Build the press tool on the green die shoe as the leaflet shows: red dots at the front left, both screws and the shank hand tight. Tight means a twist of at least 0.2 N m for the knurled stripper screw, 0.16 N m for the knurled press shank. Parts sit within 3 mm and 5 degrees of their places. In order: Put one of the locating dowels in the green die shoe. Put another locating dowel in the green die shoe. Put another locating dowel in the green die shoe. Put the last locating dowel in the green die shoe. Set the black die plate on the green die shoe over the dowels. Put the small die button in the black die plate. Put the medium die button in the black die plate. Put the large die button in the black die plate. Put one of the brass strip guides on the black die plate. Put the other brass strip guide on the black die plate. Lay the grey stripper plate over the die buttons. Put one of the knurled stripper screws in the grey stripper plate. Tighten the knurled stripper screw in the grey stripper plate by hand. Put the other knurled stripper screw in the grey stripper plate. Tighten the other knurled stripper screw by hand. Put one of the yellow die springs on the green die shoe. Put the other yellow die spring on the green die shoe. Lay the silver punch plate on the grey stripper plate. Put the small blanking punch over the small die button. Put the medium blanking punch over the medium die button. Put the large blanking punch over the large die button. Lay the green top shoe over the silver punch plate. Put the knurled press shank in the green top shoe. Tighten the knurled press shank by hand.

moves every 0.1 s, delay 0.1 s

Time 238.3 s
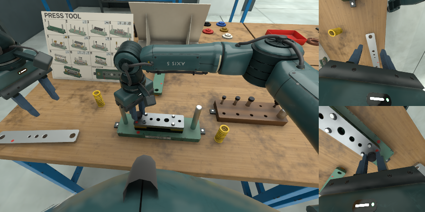C547 R483597329501600500431500428024e555538314 L424570314500600500460500408052e373510258 E495548

R500500501500535500500
R501500501500550500500
R501500501500556500500
R501500501500557499500
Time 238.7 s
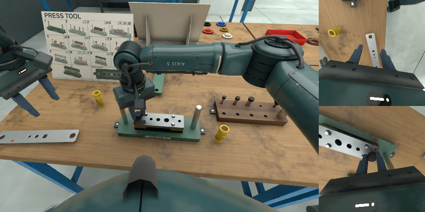C547 R483597329501600500404501473024e555538314 L424570314500600500460500408052e373510258 E495548

R501500501500556499500
R501500501500556500500
R501500501500557500500
R501500501500558500500
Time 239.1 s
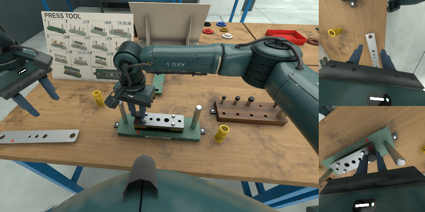C547 R483597329501600500410501543024e555539314 L424570314500600500460500408052e373510258 E495548

R501500501500557500500
R501500501499557500500
R501500501499557500500
R501500501500557500500
